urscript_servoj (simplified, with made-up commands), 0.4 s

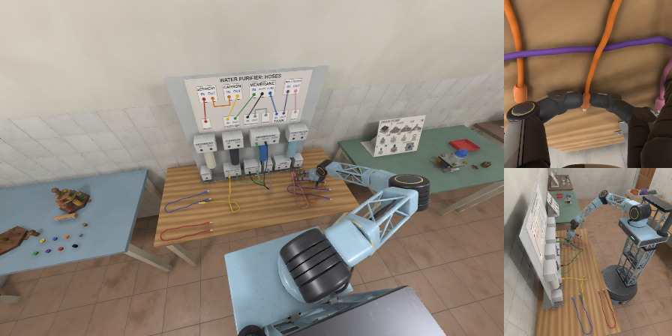R joints 80 92 54 89 -105 38 -39, 637 -489 805, 30 -9 -95, 51 86 8, 7, tips 0 -19 156, 30 120 160, 0 11 158, -30 108 170. Torso joints 743. Base. Head -16 50. Camera 13 182 1890, 62 -18 -77, -28 -96 0
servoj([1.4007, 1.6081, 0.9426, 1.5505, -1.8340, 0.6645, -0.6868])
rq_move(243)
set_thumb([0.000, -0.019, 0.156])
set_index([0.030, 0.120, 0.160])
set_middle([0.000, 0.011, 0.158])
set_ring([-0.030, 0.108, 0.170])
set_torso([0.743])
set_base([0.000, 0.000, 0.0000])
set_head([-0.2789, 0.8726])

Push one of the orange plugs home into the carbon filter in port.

servoj([1.4245, 1.5729, 0.9579, 1.5985, -1.8370, 0.6884, -0.6689])
rq_move(255)
set_thumb([0.000, -0.003, 0.147])
set_index([0.030, 0.109, 0.168])
set_middle([0.000, -0.014, 0.143])
set_ring([-0.030, 0.099, 0.174])
set_torso([0.748])
set_base([0.000, 0.000, -0.0002])
